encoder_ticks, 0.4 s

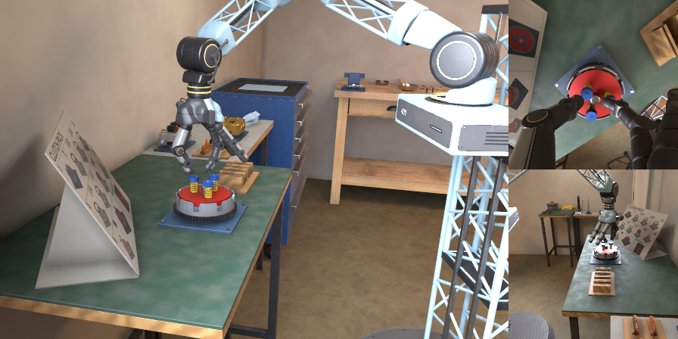R joints 43 63 63 104 113 -60 17, 718 -1 987, 0 -1 -100, -85 -53 0, 31, tips 0 -29 176, 30 123 158, 0 26 178, -30 121 161. Torso joints 631. Base. Camera 664 1191 1353, -7 -95 -30, -100 6 3
2534,2762,2766,3236,3333,1366,2240,31,0,-29,176,30,123,158,0,26,178,-30,121,161,631,0,0,2048

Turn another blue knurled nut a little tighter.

2538,2700,2713,3300,3367,1439,2614,31,0,-29,176,30,124,157,0,26,178,-30,126,156,630,0,0,2048
